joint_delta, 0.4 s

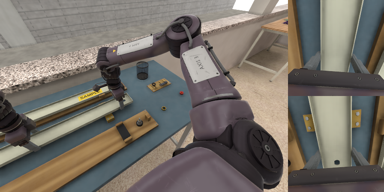R joints -65 146 50 87 -66 21 57, 554 -238 28, 1 0 -100, 99 -12 1, 80. L joints 107 19 -122 68 -71 24 43, 600 156 27, 0 -1 -100, 99 -11 0, 80. Torso joints 770. Base. Camera 120 -55 524, 53 -47 -71, -66 -75 0

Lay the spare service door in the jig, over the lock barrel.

R560486508540460531507490 L552524520550457510504490 B500500500
